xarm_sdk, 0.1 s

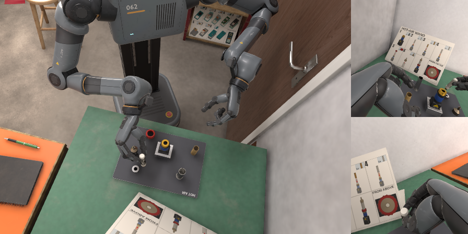R 539 -164 133, 74 29 -61, 36 -93 -1, 9, tips 15 33 123, 25 59 125, 6 57 124, -13 52 121. L 486 98 169, -3 -79 -61, -100 4 -1, 24, tips 17 -18 124, 26 -74 125, 6 -44 75, -13 -40 67. Camera 744 -187 864, -37 22 -90, 33 94 10
right.set_servo_cartesian([539.1, -163.7, 132.9, -179.0, -52.6, 20.2])
right.set_gripper_position(77)
right.move_thumb(15.0, 33.1, 122.7)
right.move_index(24.6, 59.4, 125.1)
right.move_middle(5.6, 57.1, 123.5)
right.move_ring(-13.0, 52.4, 121.4)
left.set_servo_cartesian([486.3, 97.5, 168.5, -178.8, -52.2, -93.5])
left.set_gripper_position(214)
left.move_thumb(17.0, -18.5, 124.0)
left.move_index(26.0, -74.3, 124.5)
left.move_middle(5.6, -44.1, 75.2)
left.move_ring(-13.1, -40.3, 67.1)

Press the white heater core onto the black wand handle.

right.set_servo_cartesian([530.5, -132.2, 166.8, -179.0, -52.6, 24.2])
right.set_gripper_position(0)
right.move_thumb(19.0, 45.9, 119.8)
right.move_index(23.6, 47.6, 121.1)
right.move_middle(5.6, 55.1, 122.9)
right.move_ring(-12.6, 52.1, 121.4)
left.set_servo_cartesian([486.3, 97.6, 168.7, -178.7, -52.2, -93.6])
left.move_thumb(17.1, -18.7, 124.3)
left.move_index(25.9, -74.5, 124.6)
left.move_middle(5.6, -44.5, 74.9)
left.move_ring(-13.1, -40.8, 66.8)
